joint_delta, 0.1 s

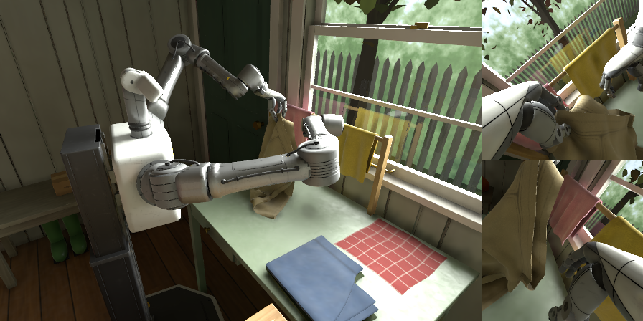R joints 92 46 -80 90 101 -47 5, 723 -23 1021, -5 5 -100, 53 85 2, 62, tips 12 12 134, 25 90 135, 7 90 135, -12 91 132. L joints 132 66 -118 124 74 -54 90, 637 157 1164, 9 0 -100, -100 0 -9, 2, tips 18 -46 132, 30 -62 136, 8 -66 136, -12 -56 132. Torso joints 677. Base. Camera 13 -903 1598, 34 82 -46, 92 -40 -2

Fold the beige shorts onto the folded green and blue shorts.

R495511491520481527594505t500497500i500503500m500503500r500503500 L500501500500501500499498t504466481i491522489m498516492r500501500 B500500500
